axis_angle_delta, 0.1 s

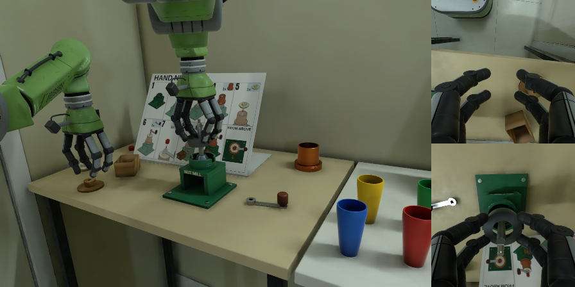R 591 91 945, 0 0 -100, 11 99 0, 39, tips 19 -28 146, 18 27 146, -18 27 146, -18 -28 146. L 452 319 886, 0 0 -100, 3 100 0, 36, tips 18 26 147, 18 -26 147, -18 -26 147, -18 26 147. Base. Camera -73 -294 1160, 85 44 -30, 44 -90 -6

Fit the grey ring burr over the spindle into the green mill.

right position: 0.1 0.0 -2.1; rotation: 0.69 -0.39 0.61 0.8; gripper: 2.4; thumb: 0.0 1.3 -0.4; index: 0.0 -1.8 -0.5; middle: 0.0 -1.7 -0.6; ring: 0.0 1.8 -0.5
left thumb: 0.0 0.0 0.0; index: 0.0 0.1 0.0; middle: 0.0 0.0 0.0; ring: 0.0 -0.1 0.0
